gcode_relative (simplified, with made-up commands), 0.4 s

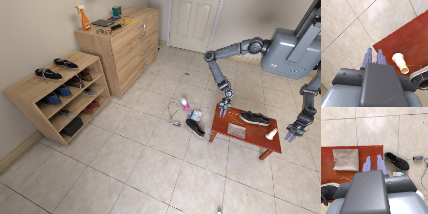R 338 -259 403, 40 12 -91, 28 -96 0, 18. L 318 261 402, 30 3 -95, -59 -78 -22, 18. Base. Camera 1384 -328 1405, -61 -32 -72, -49 87 3

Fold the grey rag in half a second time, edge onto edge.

M2
